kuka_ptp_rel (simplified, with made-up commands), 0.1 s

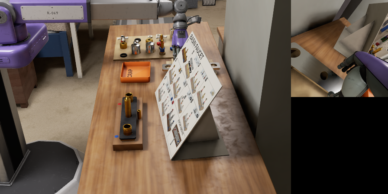R joints -12 86 269 -37 -91 97, 809 46 62, 0 0 -100, 10 -99 0, 62, tips 15 9 122, 21 86 123, 4 87 123, -12 87 119, -28 88 105. Torso joints 651. Camera 832 -1480 824, -11 84 -53, 99 11 -4

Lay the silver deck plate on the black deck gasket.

PTP_REL {A1 -0.01, A2 -0.63, A3 0.5, A4 0.00, A5 0.49, A6 0.38}
GRIP(62.5)
